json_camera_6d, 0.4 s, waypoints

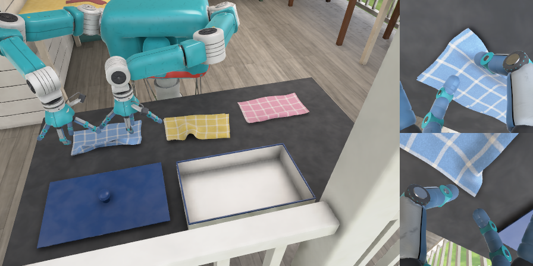R -427 13 945, 3 73 68, 12 67 -73, 27, tips 0 -20 123, 96 0 108, 0 20 123, -92 0 112. L -230 -22 974, 3 73 69, 11 68 -72, 26, tips 0 20 123, 96 0 108, 0 -19 123, -96 0 108. Base. Camera 719, -3 -73 -69
{"right": {"position": [-0.427, 0.013, 0.945], "rotation": [0.993, -0.101, 0.064, 0.115, 0.675, -0.729], "gripper": 0.027, "thumb": [0.000, -0.020, 0.123], "index": [0.096, 0.000, 0.108], "middle": [0.000, 0.020, 0.123], "ring": [-0.092, 0.000, 0.112]}, "left": {"position": [-0.230, -0.022, 0.974], "rotation": [0.993, -0.097, 0.064, 0.113, 0.681, -0.724], "gripper": 0.026, "thumb": [0.000, 0.020, 0.123], "index": [0.096, 0.000, 0.108], "middle": [0.000, -0.019, 0.123], "ring": [-0.096, 0.000, 0.108]}, "base": [0.000, 0.000, 0.000]}

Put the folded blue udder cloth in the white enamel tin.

{"right": {"position": [-0.421, 0.066, 0.969], "rotation": [0.986, -0.140, 0.094, 0.164, 0.669, -0.725], "gripper": 0.034, "thumb": [0.000, -0.024, 0.123], "index": [0.097, 0.000, 0.108], "middle": [0.000, 0.024, 0.123], "ring": [-0.096, 0.000, 0.108]}, "left": {"position": [-0.221, 0.027, 1.002], "rotation": [0.987, -0.127, 0.095, 0.156, 0.677, -0.719], "gripper": 0.035, "thumb": [0.000, 0.024, 0.123], "index": [0.097, 0.000, 0.108], "middle": [0.000, -0.024, 0.123], "ring": [-0.097, 0.000, 0.108]}, "base": [0.000, 0.000, 0.000]}
